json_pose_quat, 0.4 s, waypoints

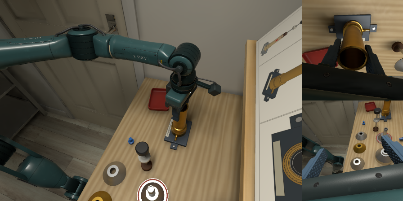R 443 -90 281, -22 88 -41, 97 26 4, 110. L 569 427 132, 0 0 -100, -25 -97 0, 46. Base. Camera 625 95 591, -28 58 -77, 94 35 -7
{"right": {"position": [0.443, -0.090, 0.281], "rotation": [0.421, -0.504, -0.672, -0.342], "gripper": 0.110}, "left": {"position": [0.569, 0.427, 0.132], "rotation": [0.000, -0.992, 0.125, -0.002], "gripper": 0.046}, "base": [0.000, 0.000, 0.000]}

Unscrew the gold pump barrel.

{"left": {"position": [0.569, 0.428, 0.132], "rotation": [-0.002, -0.944, -0.329, 0.001], "gripper": 0.035}}
